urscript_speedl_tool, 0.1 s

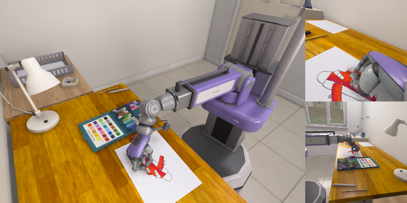R -14 616 367, 28 91 -29, -72 0 -70, 0, tips 17 37 104, 19 56 103, 7 33 78, -8 30 71, -17 31 62. Camera 624, 1 62 78, 100 -2 0

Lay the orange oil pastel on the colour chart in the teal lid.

speedl(in_tool([0.001, 0.002, -0.075, -0.03, -0.01, 0.28]), a=5)
rq_move(255)
set_thumb([0.000, 0.000, 0.000])
set_index([0.000, 0.000, 0.000])
set_middle([0.000, 0.000, 0.000])
set_ring([0.000, 0.000, 0.000])
set_little([0.000, 0.000, 0.000])
